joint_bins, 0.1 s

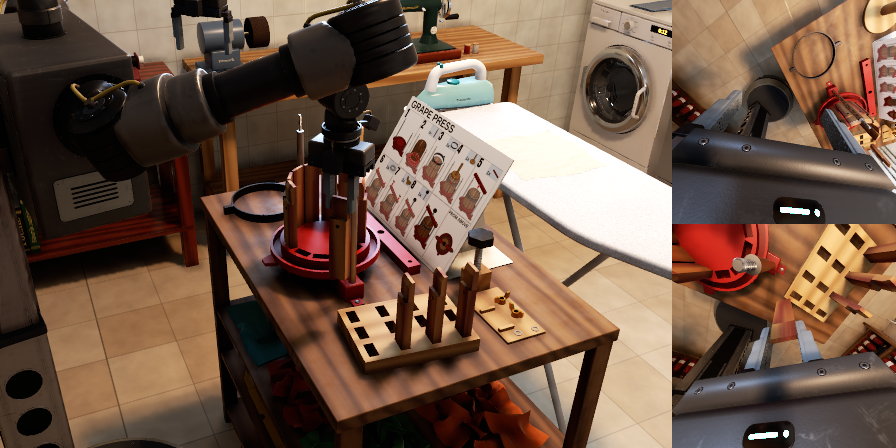R joints 117 35 -118 121 -69 13 -37, 456 -252 1065, -1 -1 -100, 50 -87 1, 33. L joints 144 38 -128 116 -72 36 -161, 451 310 1219, 0 0 -100, 65 -76 0, 110. Torso joints 803. Base. Camera -183 -1204 1681, 48 72 -50, 84 -55 1

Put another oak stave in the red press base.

126 114 129 119 131 131 103 3 128 128 128 128 128 128 128 255 128 128 128 128
